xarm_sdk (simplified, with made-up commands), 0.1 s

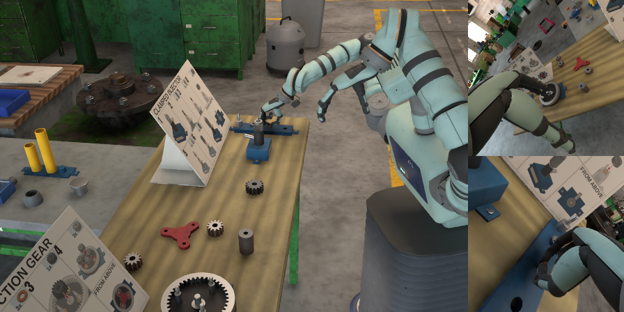R 443 -475 22, 0 0 -100, 94 -34 0, 1, tips 15 29 90, 16 47 92, 5 38 54. L 424 171 393, 0 0 -100, -100 0 0, 81, tips 13 10 103, 18 -89 104, 3 -90 105. Base. Camera 780 1052 880, -11 -84 -53, -99 16 -5
right.set_servo_cartesian([443.0, -474.8, 21.9, 179.9, -0.1, 69.9])
right.set_gripper_position(7)
right.move_thumb(14.8, 29.0, 89.7)
right.move_index(15.8, 46.7, 91.7)
right.move_middle(5.5, 37.8, 54.1)
left.set_servo_cartesian([424.1, 170.7, 393.4, 179.9, 0.1, -90.0])
left.set_gripper_position(850)
left.move_thumb(12.7, 10.3, 103.3)
left.move_index(17.8, -89.0, 104.3)
left.move_middle(3.4, -89.5, 105.3)
base.move(0.0, 0.0, 0.0)

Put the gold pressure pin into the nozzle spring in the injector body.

right.set_servo_cartesian([442.8, -474.6, 21.6, 179.9, -0.1, 69.9])
right.set_gripper_position(0)
right.move_thumb(15.4, 31.0, 89.1)
right.move_index(16.5, 43.8, 90.6)
right.move_middle(5.5, 37.8, 54.0)
left.set_servo_cartesian([424.3, 170.9, 393.2, 179.9, 0.1, -90.0])
base.move(0.1, 0.1, 0.0)
